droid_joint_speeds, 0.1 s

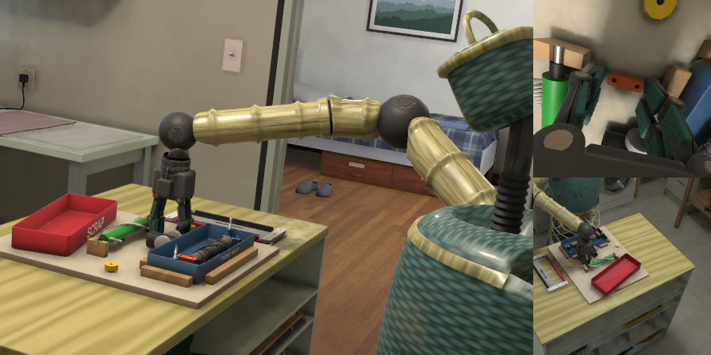R joints 117 18 61 77 -60 -78 -66, 860 -12 32, 0 0 -100, -90 -44 0, 50. Torso joints 440. Camera -547 1063 575, 70 -68 -22, -67 -73 11

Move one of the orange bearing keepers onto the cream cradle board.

[0.01, 0.00, 0.00, 0.00, 0.00, -0.01, 0.00, 0.55, 0.000]
